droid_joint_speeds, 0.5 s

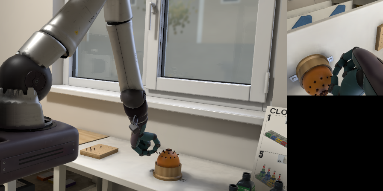R joints 12 40 5 118 -33 -9 -95, 535 -66 87, 67 -47 -57, -6 74 -67, 0, tips 18 37 107, 20 52 108, 7 44 65, -10 42 58, -22 41 52. Torso joints 693. Base. Camera -366 -612 410, 82 56 -12, 56 -82 5

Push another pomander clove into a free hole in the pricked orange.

[-0.05, 0.06, -0.06, -0.05, 0.03, -0.01, 0.00, 1.00, 0.000, 0.000, 0.000, 0.000, 0.000, 0.000, 0.000, 0.000, 0.000, 0.000, 0.000, 0.000, 0.000, 0.000, 0.000, 0.000, 0.000, 0.000, 0.000]
